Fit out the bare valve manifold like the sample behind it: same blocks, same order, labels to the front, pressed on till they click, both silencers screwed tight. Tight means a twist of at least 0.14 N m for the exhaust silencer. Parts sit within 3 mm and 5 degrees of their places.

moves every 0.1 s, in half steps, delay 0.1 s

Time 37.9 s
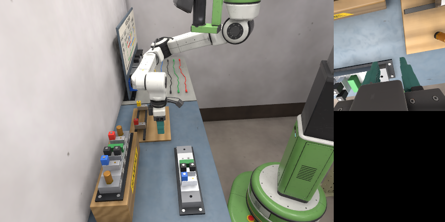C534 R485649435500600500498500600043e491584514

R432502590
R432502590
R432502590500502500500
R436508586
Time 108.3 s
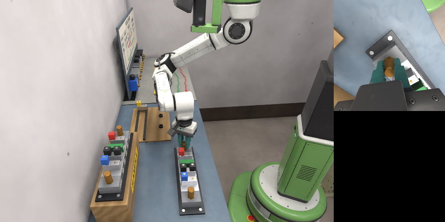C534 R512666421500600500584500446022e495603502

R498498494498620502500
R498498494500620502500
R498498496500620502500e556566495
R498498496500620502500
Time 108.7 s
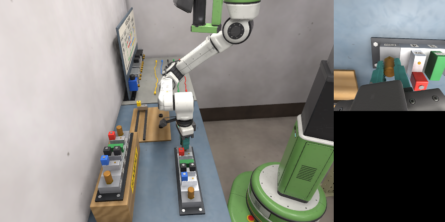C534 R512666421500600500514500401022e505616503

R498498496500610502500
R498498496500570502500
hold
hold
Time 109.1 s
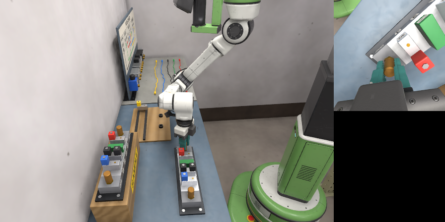C534 R512666421500600500447500415022e515626501

R500500500500500500500
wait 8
R500500500500500500514
R500500500500500500510
hold
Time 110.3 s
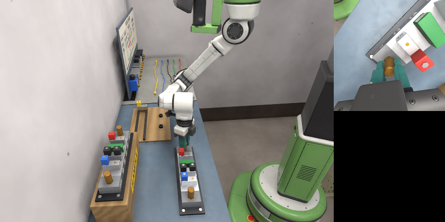C534 R512666421500600500446500416022e516626501

hold
hold
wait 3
R500486498498468500500e456460507
R500472498498430500500e430432506
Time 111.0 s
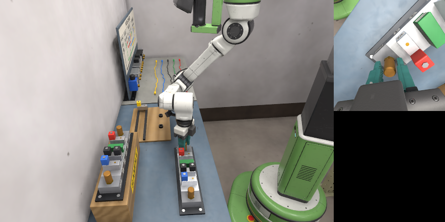C534 R512666421500600501446500416032e516626501

R498466498500406500500e432428500
R500464498500398500500
R500464500500394500500
R500464502500392500540
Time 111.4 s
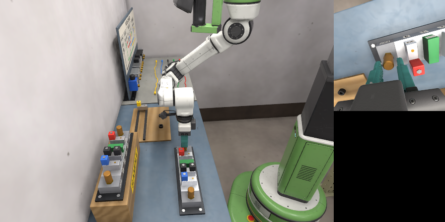C534 R512660420500600500504500400032e502612502

R502464500500392498540e458436493
R500464500500394500540e462438493
R502464500500394500540e466438491
R504464500500394500540e470438491
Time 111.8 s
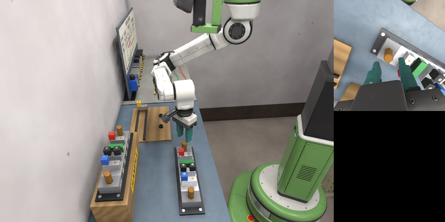C534 R512652420500600500573500432042e492598501

R508464500500394498540e474442489
R512466500500392500534e476444489
R516468500500392500500e480448488
R520470500500394500500
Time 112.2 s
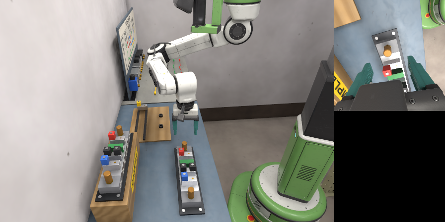C534 R513645421500600500600500503078e486585499

R524472501500394500500
R526474501500394500500
R526476501500394498500e490462482
R526478501502400500500e490468480
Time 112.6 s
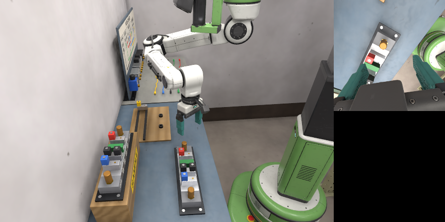C534 R518639421500600500569501573094e483575495

R520486500500428500500
R508494500
R500498502500494498500
hold
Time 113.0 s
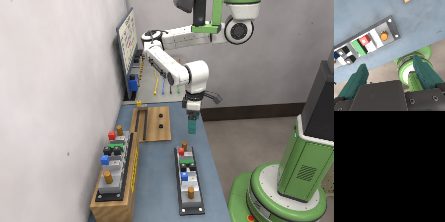C534 R522636421500600500524500597094e482570493

hold
hold
hold
hold
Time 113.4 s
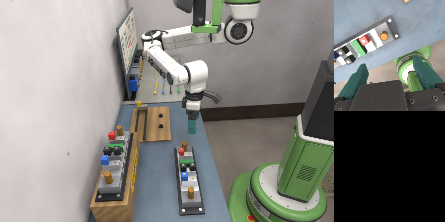C534 R522636421500600500524500597094e482570493

hold
hold
hold
hold
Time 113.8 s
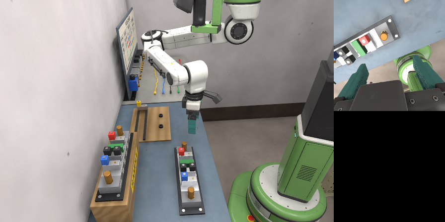C534 R522636421500600500524500597094e482570493

done
